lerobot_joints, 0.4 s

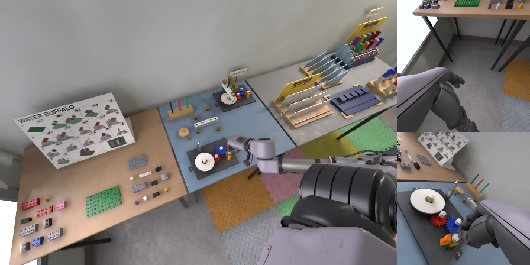R joints -50 45 118 -7 -31 58, 273 -426 82, 6 -1 -100, 99 -13 6, 0, tips 15 47 122, 21 52 126, 5 44 122, -12 41 58, -27 38 53. L joints -62 26 133 20 -56 35, 76 286 52, -41 -35 -84, -86 -17 49, 96, tips 15 12 123, 26 -105 124, 5 -106 125, -16 -106 122, -40 -102 103. Torso joints 540. Base. Head -53 60. Camera 200 -54 856, 30 -40 -87, -80 -60 0
{"right_j1.pos": -50.3, "right_j2.pos": 45.5, "right_j3.pos": 117.8, "right_j4.pos": -7.3, "right_j5.pos": -31.4, "right_j6.pos": 57.5, "right_grip.pos": 0, "right_thumb_x.pos": 15.1, "right_thumb_y.pos": 46.6, "right_thumb_z.pos": 122.4, "right_index_x.pos": 20.9, "right_index_y.pos": 52.5, "right_index_z.pos": 125.9, "right_middle_x.pos": 5.0, "right_middle_y.pos": 44.2, "right_middle_z.pos": 121.7, "right_ring_x.pos": -11.5, "right_ring_y.pos": 40.8, "right_ring_z.pos": 57.8, "right_little_x.pos": -27.3, "right_little_y.pos": 38.2, "right_little_z.pos": 53.1, "left_j1.pos": -62.2, "left_j2.pos": 26.0, "left_j3.pos": 133.0, "left_j4.pos": 20.0, "left_j5.pos": -55.6, "left_j6.pos": 34.7, "left_grip.pos": 100, "left_thumb_x.pos": 15.0, "left_thumb_y.pos": 12.0, "left_thumb_z.pos": 123.1, "left_index_x.pos": 25.9, "left_index_y.pos": -105.4, "left_index_z.pos": 124.4, "left_middle_x.pos": 5.0, "left_middle_y.pos": -106.2, "left_middle_z.pos": 125.3, "left_ring_x.pos": -16.1, "left_ring_y.pos": -106.3, "left_ring_z.pos": 121.7, "left_little_x.pos": -39.7, "left_little_y.pos": -102.0, "left_little_z.pos": 103.2, "t1.pos": 540.1, "forward.pos": 0.0, "left.pos": 0.0, "turn_left.pos": 0.0, "pan.pos": -52.8, "tilt.pos": 60.1}

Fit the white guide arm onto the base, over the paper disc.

{"right_j1.pos": -50.3, "right_j2.pos": 45.5, "right_j3.pos": 117.9, "right_j4.pos": -7.3, "right_j5.pos": -31.4, "right_j6.pos": 57.7, "right_grip.pos": 1, "right_thumb_x.pos": 18.2, "right_thumb_y.pos": 68.4, "right_thumb_z.pos": 112.3, "right_index_x.pos": 19.9, "right_index_y.pos": 36.2, "right_index_z.pos": 119.2, "right_middle_x.pos": 5.0, "right_middle_y.pos": 38.4, "right_middle_z.pos": 118.8, "right_ring_x.pos": -11.6, "right_ring_y.pos": 42.9, "right_ring_z.pos": 56.7, "right_little_x.pos": -27.3, "right_little_y.pos": 39.2, "right_little_z.pos": 52.1, "left_j1.pos": -62.1, "left_j2.pos": 25.9, "left_j3.pos": 132.9, "left_j4.pos": 20.0, "left_j5.pos": -55.6, "left_j6.pos": 34.5, "left_grip.pos": 100, "left_thumb_x.pos": 15.0, "left_thumb_y.pos": 12.0, "left_thumb_z.pos": 123.1, "left_index_x.pos": 25.9, "left_index_y.pos": -105.4, "left_index_z.pos": 124.4, "left_middle_x.pos": 5.0, "left_middle_y.pos": -106.2, "left_middle_z.pos": 125.3, "left_ring_x.pos": -16.1, "left_ring_y.pos": -106.3, "left_ring_z.pos": 121.7, "left_little_x.pos": -39.7, "left_little_y.pos": -102.0, "left_little_z.pos": 103.2, "t1.pos": 540.5, "forward.pos": 0.0, "left.pos": -0.1, "turn_left.pos": 0.0, "pan.pos": -52.8, "tilt.pos": 60.1}
